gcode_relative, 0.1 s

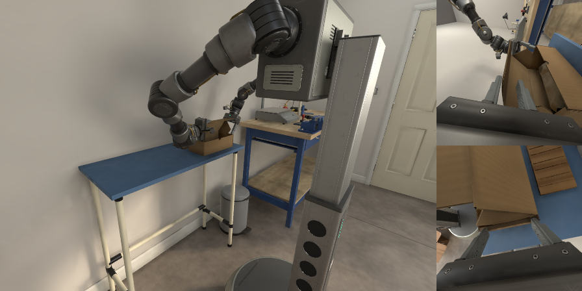R 603 -279 91, 1 51 -86, 100 -2 0, 90. L 545 -37 180, 32 -95 4, 10 0 -99, 32. Base. Camera -235 777 431, 62 -72 -31, -75 -66 3

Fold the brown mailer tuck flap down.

T1 G91 G1 X0.0 Y0.0 Z0.0 A0.0 B0.0 C0.0 S90.1
T2 G91 G1 X-0.2 Y-0.4 Z-0.2 A0.0 B0.1 C-0.2 S71.9
